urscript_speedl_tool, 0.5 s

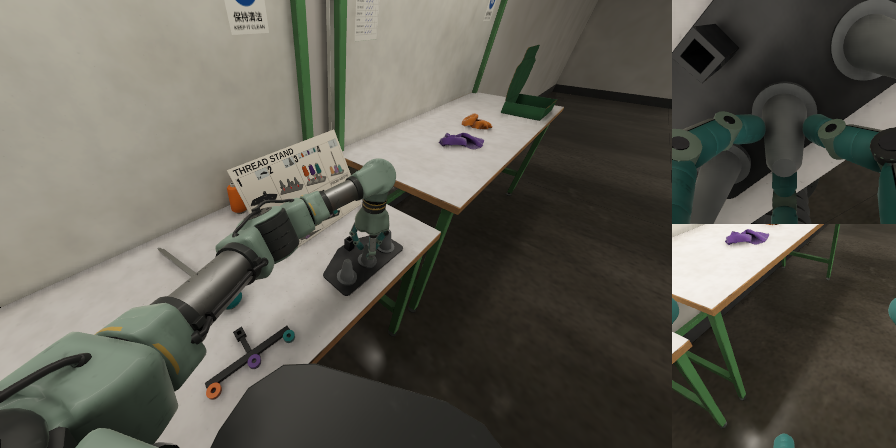R 566 233 216, 27 34 90, 78 47 -42, 142, tips 0 -82 147, 71 41 147, -71 41 147. L 94 525 504, -1 100 0, 86 1 50, 30, tips 0 23 146, 20 -12 146, -20 -11 146. Base. Head 15 40. Camera 589, 0 65 76, 100 0 0

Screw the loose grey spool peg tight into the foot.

speedl(in_tool([0.000, 0.000, 0.000, 0.00, 0.00, 0.00]), a=5) # right
rq_move(0) # right
set_thumb([0.000, 0.000, 0.000]) # right
set_index([0.000, 0.000, 0.000]) # right
set_middle([0.000, 0.000, 0.000]) # right
speedl(in_tool([0.001, -0.001, 0.001, 0.01, -0.01, -2.01]), a=5) # left
rq_move(193) # left
set_thumb([0.000, 0.002, 0.000]) # left
set_index([0.004, -0.002, 0.000]) # left
set_middle([-0.002, -0.002, 0.002]) # left
set_base([0.000, 0.000, 0.000])
set_head([0.00, 0.00])
